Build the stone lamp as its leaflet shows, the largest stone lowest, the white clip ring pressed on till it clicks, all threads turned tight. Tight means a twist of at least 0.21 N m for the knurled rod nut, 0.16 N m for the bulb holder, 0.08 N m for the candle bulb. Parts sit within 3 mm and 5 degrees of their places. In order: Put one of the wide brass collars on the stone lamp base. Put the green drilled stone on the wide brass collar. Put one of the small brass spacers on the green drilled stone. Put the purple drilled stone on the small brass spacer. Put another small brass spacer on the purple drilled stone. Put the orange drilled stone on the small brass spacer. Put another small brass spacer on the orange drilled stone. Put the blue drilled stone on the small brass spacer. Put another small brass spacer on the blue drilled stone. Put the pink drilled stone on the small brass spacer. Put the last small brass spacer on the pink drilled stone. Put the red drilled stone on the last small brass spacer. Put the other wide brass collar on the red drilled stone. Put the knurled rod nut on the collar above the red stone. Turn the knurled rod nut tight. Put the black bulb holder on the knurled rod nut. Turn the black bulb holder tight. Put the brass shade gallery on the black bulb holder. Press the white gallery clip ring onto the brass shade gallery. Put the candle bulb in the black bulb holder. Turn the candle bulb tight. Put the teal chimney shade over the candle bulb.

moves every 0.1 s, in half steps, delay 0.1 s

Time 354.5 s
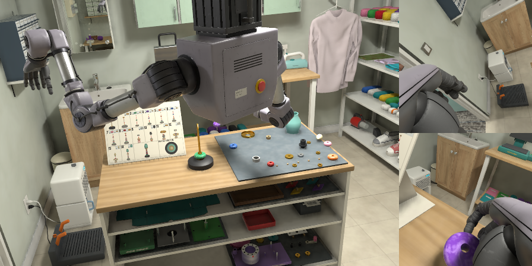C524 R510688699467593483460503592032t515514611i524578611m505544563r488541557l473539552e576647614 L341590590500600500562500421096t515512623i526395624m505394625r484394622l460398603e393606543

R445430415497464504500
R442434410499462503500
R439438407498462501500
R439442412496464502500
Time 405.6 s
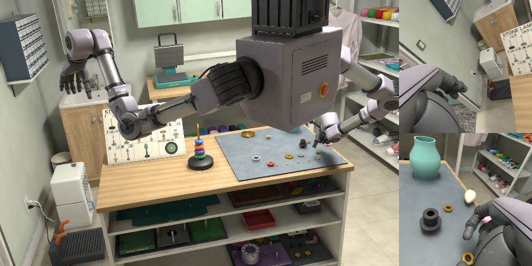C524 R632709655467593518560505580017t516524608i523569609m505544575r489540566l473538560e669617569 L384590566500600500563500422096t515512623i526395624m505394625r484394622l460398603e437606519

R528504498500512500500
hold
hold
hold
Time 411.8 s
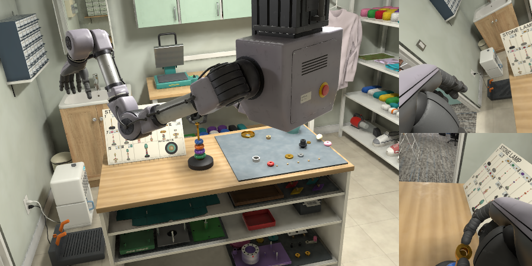C524 R483668656492592463408507538009t516528608i522560610m505544567r488541560l473539555e554633600 L384590566500600500563500422096t515512623i526395624m505394625r484394622l460398603e437606519

hold
R500504500499502498500
R500512500
R500534500
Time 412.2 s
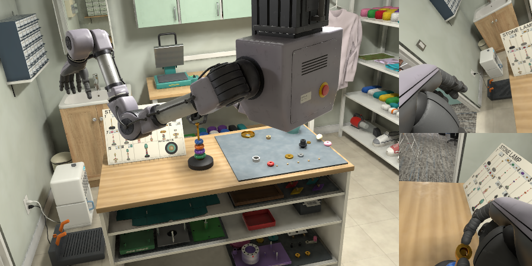C524 R484669656492592463408507538009t516528608i522560610m505544567r488541560l473539555e554634600 L384590566500600500563500422096t515512623i526395624m505394625r484394622l460398603e437606519

R500556500501500502500
R502572499
R500572500503500501500
R500558500504500503500
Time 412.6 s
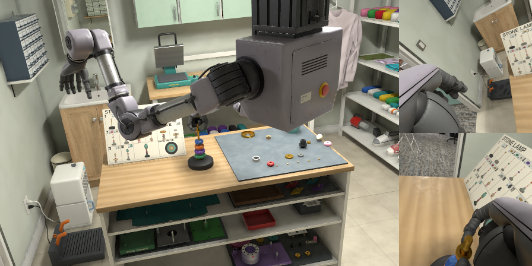C524 R484680656491592463408507538009t516528608i522560610m505544567r488541560l473539555e555634600 L384590566500600500563500422096t515512623i526395624m505394625r484394622l460398603e437606519

R500542500t501502500
R500522500t500501500i500499500
R500508500t500499500i500501500
R500502500
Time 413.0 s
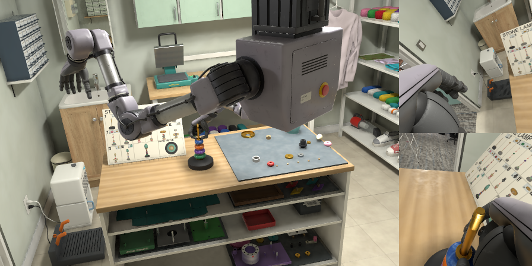C524 R484689656490593464408505538009t516528609i522560610m505544567r488541560l473539555e556635600 L384590566500600500563500422096t515512623i526395624m505394625r484394622l460398603e437606519

Rt500499500i500501500
Rt500498500i500501500
Rt500496500i500504500
Rt500494501i501506500
Rt500495500
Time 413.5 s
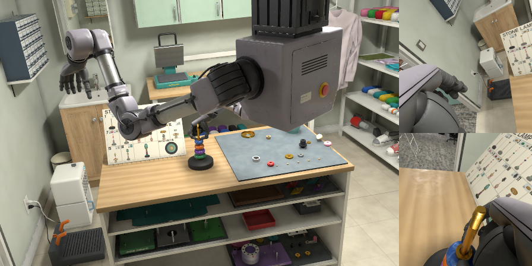C524 R484689656490593464408505538014t516525608i522563610m505544567r488541560l473539555e556635600 L384590566500600500563500422096t515512623i526395624m505394625r484394622l460398603e437606519

R502498508i500504500
R507490525t500500499m500500501r500500501l500500501
R519482540500504500500t500498500i501504500m500500504r500499503l500499503
R543486540500512500500t500495500i501507500m500500505r500499504l500499503
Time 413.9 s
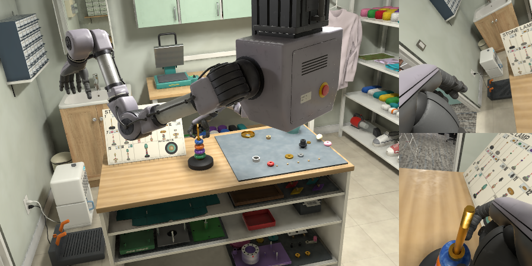C524 R485688660490593464408505539020t516521608i523568610m505544568r488541560l473539555e556633602 L384590566500600500563500422096t515512623i526395624m505394625r484394622l460398603e437606519

R572496530500522500500t500493502i501509500m500500505r500499504l500499503
R603510518500534500500t500496501r500500503
R619516508500540500500t499498500m500500502r500500502
R630520503500544500500t500500499l500500501
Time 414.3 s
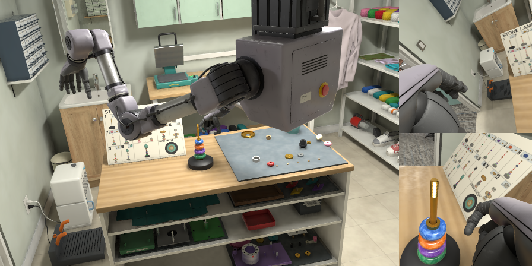C524 R501688666483593467417505556030t516515609i524577610m505544573r489540565l473538559e567640601 L384590566500600500562500422096t515512623i526395624m505394625r484394622l460398603e437606519

R630520503500546500500
R630520503500546500500
R632520504500546500500
R632518504500546500500
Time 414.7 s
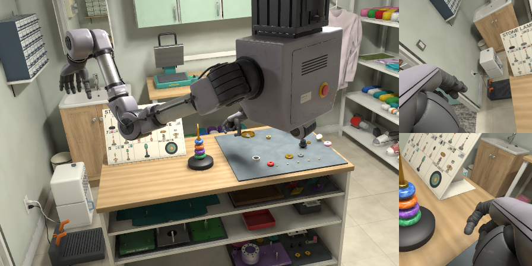C524 R529691667474593474440505580030t516515608i524578610m505544574r489540566l473538559e593651591 L384590566500600500562500422096t515512623i526395624m505394625r484394622l460398603e437606519

R630518503500546500500
R630520505500546500500
R628520504500544500500
R626518505500544500500
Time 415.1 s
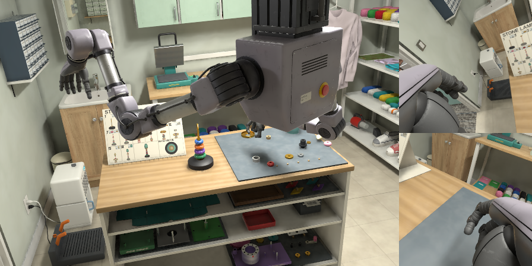C524 R557695668467593485470505595030t516515608i524578610m505544574r489540566l473538559e620650583 L384590566500600500562500422096t515512623i526395624m505394625r484394622l460398603e437606519

R628518504500546500500
R628518504500546500500
R625518503501546502500
R628520504500546500500
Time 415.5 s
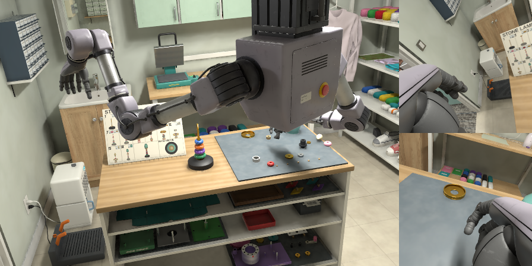C524 R583699670463593496503505600030t516515608i524578610m505544574r489540566l473538559e642641578 L384590566500600500562500422096t515512623i526395624m505394625r484394622l460398603e437606519

R630520503500546500500
R626518505502546499500
R623518504502546499500
R623518504500546500500
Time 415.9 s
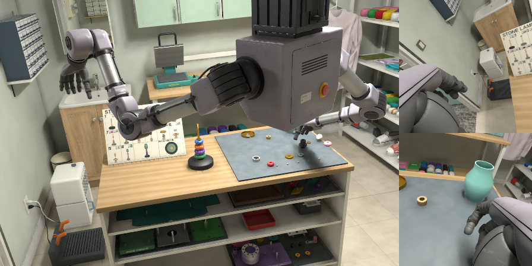C524 R611703671464593509536505593030t516515608i524578610m505544574r489540566l473538559e657629577 L384590566500600500562500422096t515512623i526395624m505394625r484394622l460398603e437606519

R626518505500546500500
R626518505502546499500
R618518502502544499500
R605516502500540500500
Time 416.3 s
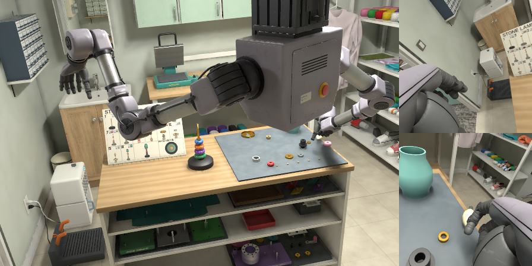C524 R638707672469593521565504576030t516515608i524578610m505544574r489540566l473538559e664620578 L384590566500600500563500422096t515512623i526395624m505394625r484394622l460398603e437606519

R588512505500532500500
R572510504500526500500
R551506500500520500500
R524502500
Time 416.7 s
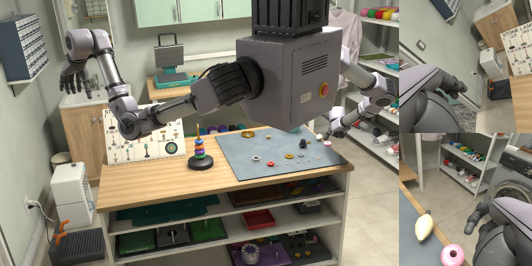C524 R656709673474593527580505560030t516515608i524578610m505544574r489540566l473538559e666618580 L384590566500600500563500422096t515512623i526395624m505394625r484394622l460398603e437606519

hold
hold
R493514510501500497500
R486526518
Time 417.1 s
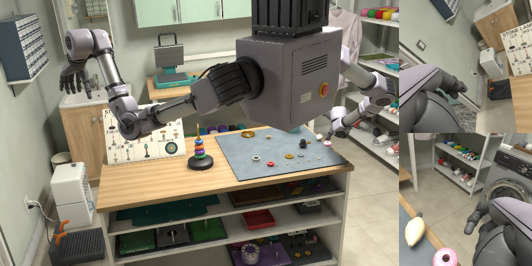C524 R658710673475593528581505558030t516515608i524578610m505544574r489540566l473538559e666617580 L384590566500600500563500422096t515512623i526395624m505394625r484394622l460398603e437606519

R481538520
R485540516
R489542510
R495536503t500502500i500498500
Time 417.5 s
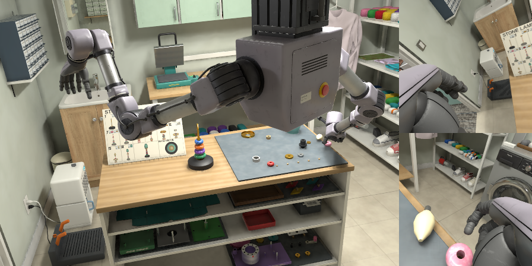C524 R655718677475593528581504558030t516515608i524578610m505544574r489540566l473538559e657629580 L384590566500600500563500422096t515512623i526395624m505394625r484394622l460398603e437606519

R500522500t500505500i500495500
R500510500
Rt500505500i500495500
R500502500t500504500i500495500
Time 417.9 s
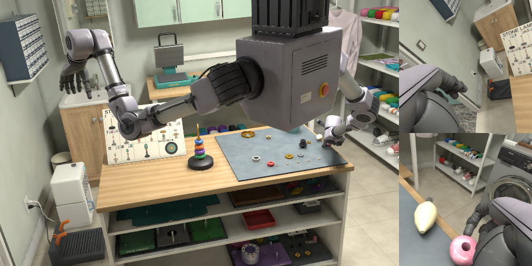C524 R654722677476593528581504558024t516519608i523573610m505544574r489540566l473538559e652633580 L384590566500600500563500422096t515512623i526395624m505394625r484394622l460398603e437606519

Rt500499500i500495500
Rt500500499i500498499
Rt500503499i500496498m500500498r500500498l500500498
Rt500505499m500500497r500500497
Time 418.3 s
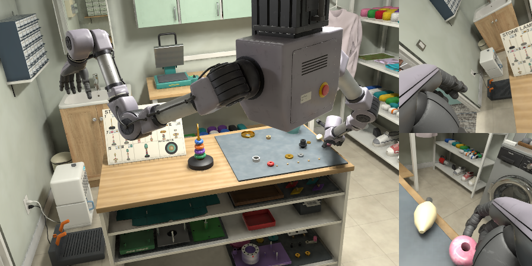C524 R655722678476593528581504558023t516519608i523571610m505544574r489540566l473538559e652634580 L384590566500600500563500422096t515512623i526395624m505394625r484394622l460398603e437606519

R500498500m500500497l500500497
R500478500m500500497r500500497
R496458500m500500497r500500497l500500498
R473448499499490498500m500500497l500500498
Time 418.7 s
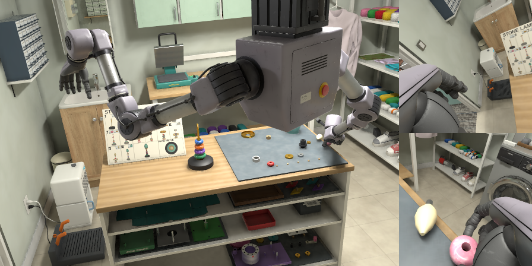C524 R654719677476593528582504558022t515520608i523571609m505544570r489540562l473538556e653632580 L384590566500600500563500422096t515512623i526395624m505394625r484394622l460398603e437606519

R445450495500478500500t501504499i500496499m500500497r500501498
R414456492500468500500t501505499r500501498l500501498
R393460488500460500500i500495499m500500497r500501498l500501498
R378462489501454502500t501506499i500494498r500501498
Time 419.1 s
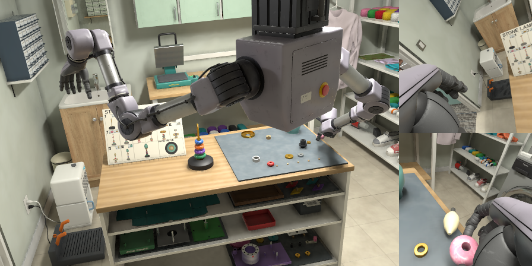C524 R641709676472593524570503571021t515521608i523571610m505544566r488541559l473538554e661625579 L384590566500600500563500422096t515512623i526395624m505394625r484394622l460398603e437606519

R379464486501454502500t501507499i499493498m500501498r500501498l500501498
R380462488500454500500m500501498r500501498
R375462488500454500500r500501498
R376462490498454501500t501507498l500501499
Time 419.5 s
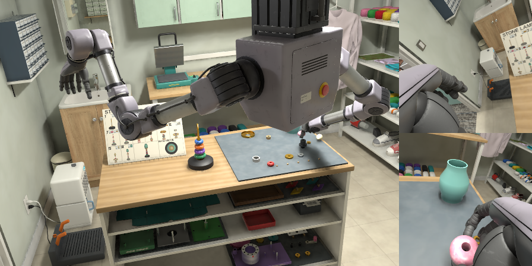C524 R614701673466593514542502590021t515521609i523570610m505545564r488542557l472539552e660626578 L384590566500600500563500422096t515512623i526395624m505394625r484394622l460398603e437606519

R380462488499454503500
R376458490501452502500
R378462489500454500500
R373462489500454500500
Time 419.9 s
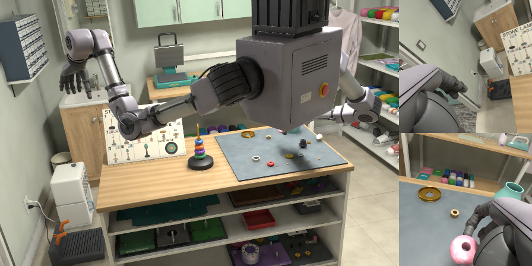C524 R588693670463593502510502599021t515521608i523570610m505545563r488543556l472540551e653633578 L384590566500600500563500422096t515512623i526395624m505394625r484394622l460398603e437606519

R373460489500452500500
R378460489500454500500
R378460489498454501500
R375460488498454501500
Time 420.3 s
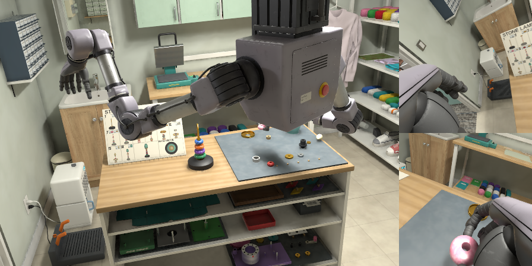C524 R561684667465593489477502597021t515521608i523570610m505545563r488543556l472540551e636644581 L384590566500600500563500422096t515512623i526395624m505394625r484394622l460398603e437606519

R378462489500454500500
R378462489500454500500
R378462489500454500500
R375460488500454500500
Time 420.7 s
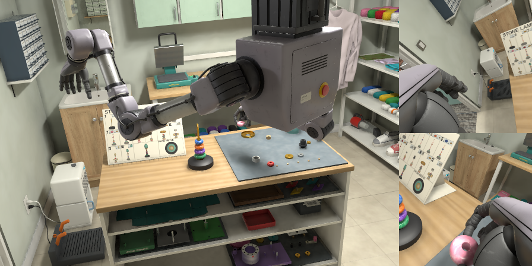C524 R535676664470593478446502584021t515521608i523570610m505545563r488543556l472540551e610651587 L384590566500600500563500422096t515512623i526395624m505394625r484394622l460398603e437606519

R372460487500454500500
R375460488500456500500
R375460488500454500500
R382462489500456500500
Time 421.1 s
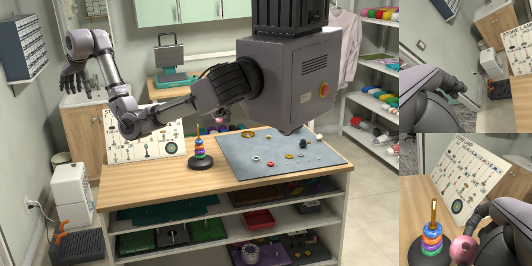C524 R508668661479593469421502561021t515521608i523570610m505545563r488543556l472540551e580648594 L384590566500600500563500422096t515512623i526395624m505394625r484394622l460398603e437606519

R387464489500460500500
R415478489502468499500
R445494491502476499500
R467512491500488500500
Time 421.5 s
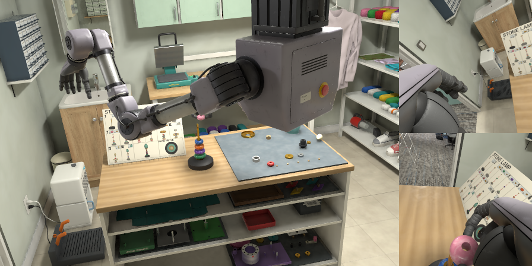C524 R488662658489593465407503537021t515521608i523570610m505545563r488543556l472540551e559636601 L384590566500600500563500422096t515512623i526395624m505394625r484394622l460398603e437606519

R478522490t502506499i500494498
R491518491t502505499i500495498
Rt502503499i500497499r500500501
R501500502t501503499m500500502r500500502l500499501
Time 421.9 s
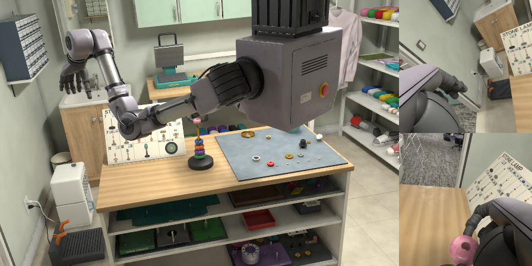C524 R484665656490593465406503534022t516521608i523571610m505545563r488543556l472540551e555634600 L384590566500600500563500422096t515512623i526395624m505394625r484394622l460398603e437606519

Rm500499503r500499503l500499502
hold
R501504502
R501506502499500498500
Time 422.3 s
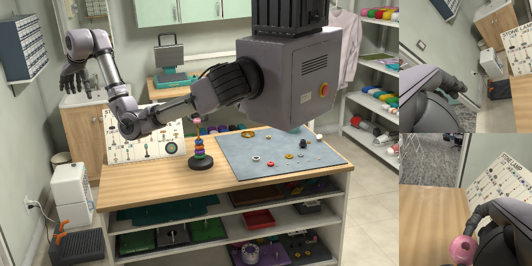C524 R484665656490593465406503534022t516521608i523571610m505544566r488542559l472539553e555634600 L384590566500600500563500422096t515512623i526395624m505394625r484394622l460398603e437606519

R500510500
R500510500
R500512500
R501508502
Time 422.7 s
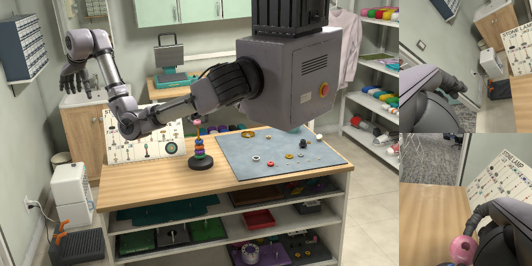C524 R484668656491593464406504534022t516521608i523571610m505544566r488542559l472539553e555634600 L384590566500600500563500422096t515512623i526395624m505394625r484394622l460398603e437606519

R500504500
hold
hold
hold
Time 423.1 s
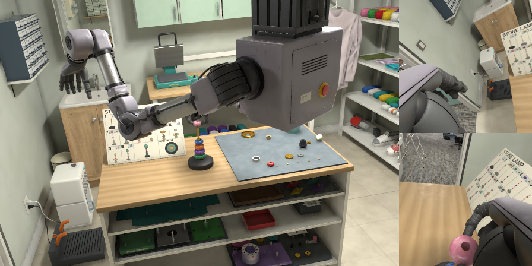C524 R484669656491593464406504534022t516521608i523571610m505544566r488542559l472539553e555634600 L384590566500600500563500422096t515512623i526395624m505394625r484394622l460398603e437606519

R500504500498500501500
R500510500
R500530500
R500548500
R500564500
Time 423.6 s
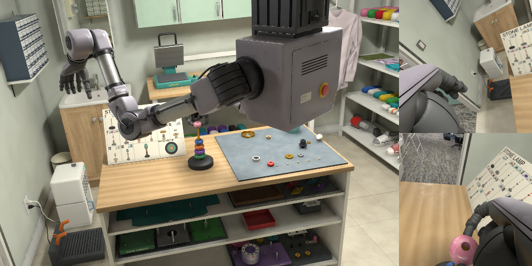C524 R484673656491593463406504534022t516521608i523571610m505544566r488542559l472539553e556634600 L384590566500600500563500422096t515512623i526395624m505394625r484394622l460398603e437606519

R500564500m500500501r500500501l500500501
R500552500t500504499i500495498r500500501
R500536500500500500500i500496499m500501500r500500499l500500499
R500518500t500501500i500499500m500500499r500500499l500500499
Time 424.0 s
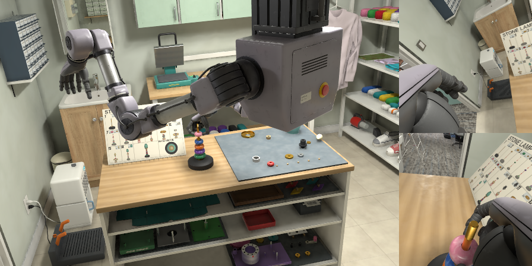C524 R484684656491593463406504534022t516521608i523571610m505544567r488542559l472539554e556634601 L384590566500600500563500422096t515512623i526395624m505394625r484394622l460398603e437606519

R500506500t501500500i500501500
Rt500499500
Rt500499500i500501500
Rt500498500i500501500
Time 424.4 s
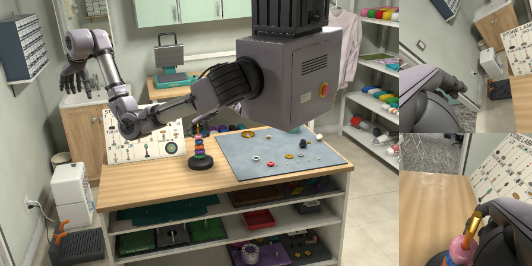C524 R484687656491593463406504534023t516520608i523572610m505544566r488542558l472539553e556634601 L384590566500600500563500422096t515512623i526395624m505394625r484394622l460398603e437606519

Rt500496500i500503500
Rt500496500i500504500
Rt500498500m500500503r500499502l500499502
R500500504m500500505r500499505l500499504
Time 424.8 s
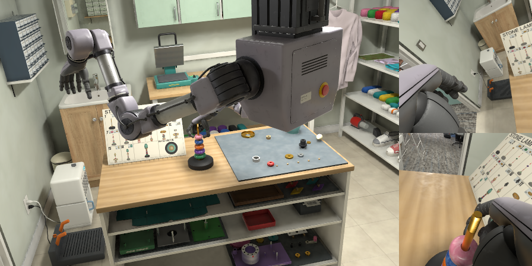C524 R484687656491593463406504534028t516516608i523575610m505544566r488542558l472539553e556634601 L384590566500600500563500422096t515512623i526395624m505394625r484394622l460398603e437606519

R504492522m500500506r500499505l500499505
R512482541500502500500t500501500i500497500m500500506r500499506l500499505
R534474548501510502500t499505500i499495500
R555470543503524501500t499507500
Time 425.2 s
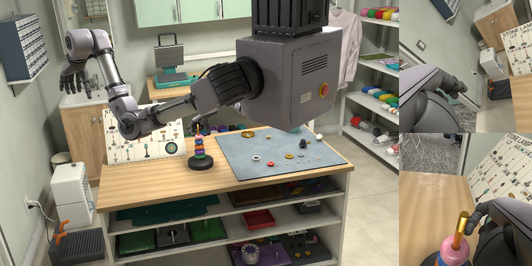C524 R485685661491593463406504534029t516516608i524576610m505544572r489540564l473538558e556632605 L384590566500600500563500422096t515512623i526395624m505394625r484394622l460398603e437606519

R586470528503540501500i500495500
R604468515504550503500t500504500i500496500
R620470510501558502500
R618472511497558499500i500499500
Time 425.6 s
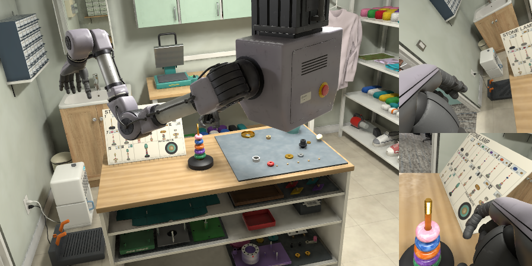C524 R504678668479593471421501562018t515523608i523569610m505544574r489540566l473537559e576645597 L384590566500600500562500422096t515512623i526395624m505394625r484394622l460398603e437606519

R619476513494560496500i500497499m500500499r500500499l500500499
R619484513491560495500t500498500i500500499m500500501r500501500l500501500
R619492513489560494500t500499500m500500501l500500501
R619496513490560493500t500501500i500501500m500500501l500500501
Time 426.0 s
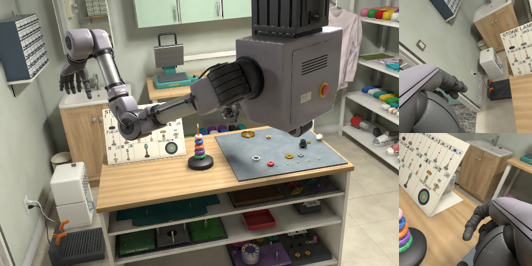C524 R526673670470593477450505587017t515524608i523567609m505544574r489540566l473538559e592650593 L384590566500600500563500422096t515512623i526395624m505394625r484394622l460398603e437606519

R616502512490560493500
R613508511490560493500r500499500
R612512512492558493500
R609518511495558494500
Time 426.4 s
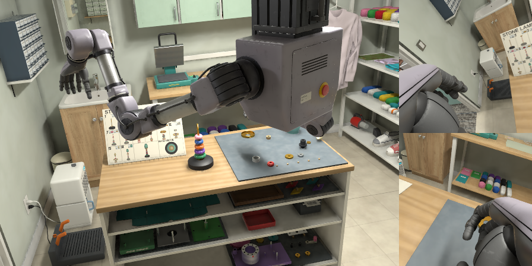C524 R551673673466593485493514599017t515524609i523568609m505544575r489541566l473538560e612649590 L384590566500600500562500422096t515512623i526395624m505394625r484394622l460398603e437606519

R606524510495558494500
R604528511497560493500
R604532511499560494500
R604536509500560496500
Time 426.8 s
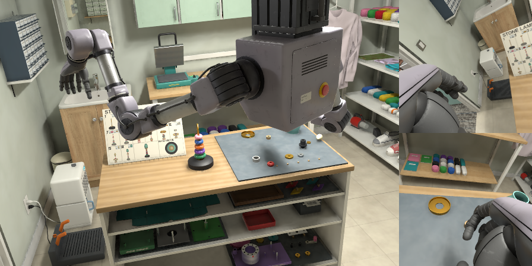C524 R574678676466594496536517592016t515524609i523568609m505544575r489540566l473538560e628645588 L384590566500600500563500422096t515512623i526395624m505394625r484394622l460398603e437606519

R596538508500560496500
R592542508503560496500
R589546507505560496500
R589548507505560496500
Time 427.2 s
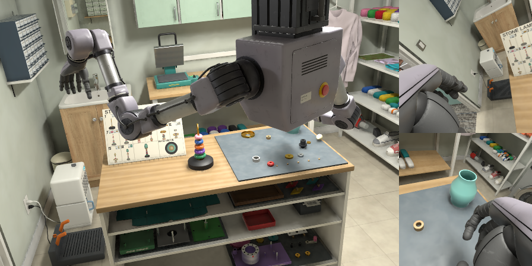C524 R595686679470595512573515567016t515524609i523568609m505544575r489540566l473538560e637642587 L384590566500600500563500422096t515512623i526395624m505394625r484394622l460398603e437606519

R583550507506560495500
R579550507506560495500
R571550506508560494500
R570548507508558494500
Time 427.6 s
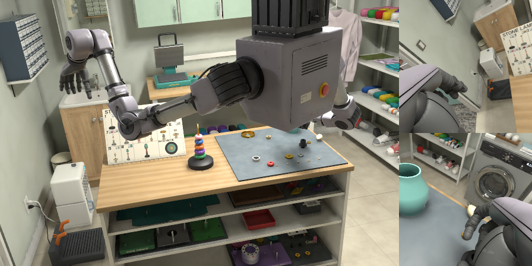C524 R614697681481595527595510530016t515524609i523568609m505544575r489540566l473538560e635643587 L384590566500600500563500422096t515512623i526395624m505394625r484394622l460398603e437606519

R564548505508556494500
R558544506506552495500
R542534505505538496500
R529522504503526496500
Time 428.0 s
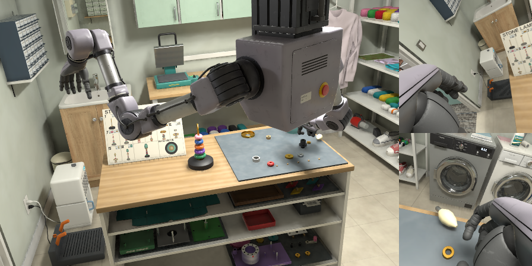C524 R629707682498593536599506490016t515524609i523568609m505544575r489540566l473538560e628645591 L384590566500600500563500422096t515512623i526395624m505394625r484394622l460398603e437606519

R513512500
hold
hold
hold
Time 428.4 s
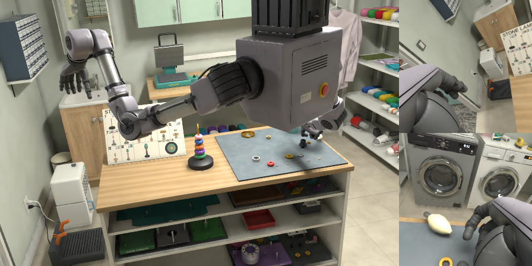C524 R633710683503593537598505479016t515524609i523568609m505544575r489540566l473538560e625645593 L384590566500600500563500422096t515512623i526395624m505394625r484394622l460398603e437606519

R499512507
R499526516500502500500
R499538522
R499542522
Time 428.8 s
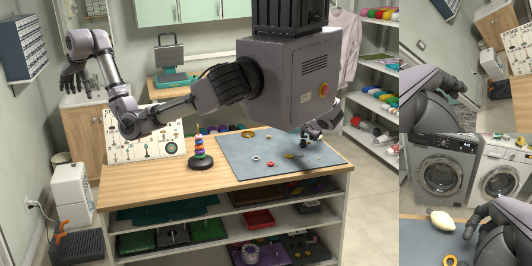C524 R633713685504593537597505478016t515524609i523568609m505544575r489540566l473538560e622645595 L384590566500600500563500422096t515512623i526395624m505394625r484394622l460398603e437606519

R498540514
R499532507t500501500i500499501
R501520502t500504500i499496501
R500510500i499495500
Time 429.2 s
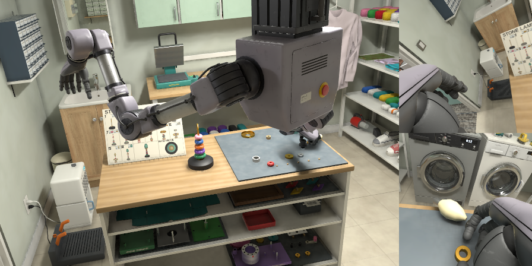C524 R633721688504593537597505478016t515525609i523568610m505544575r489540566l473538560e613645600 L384590566500600500563500422096t515512623i526395624m505394625r484394622l460398603e437606519

R500504500t500504500i499495500
Ri499494500
Rt500502500
Rt500498499i500499499
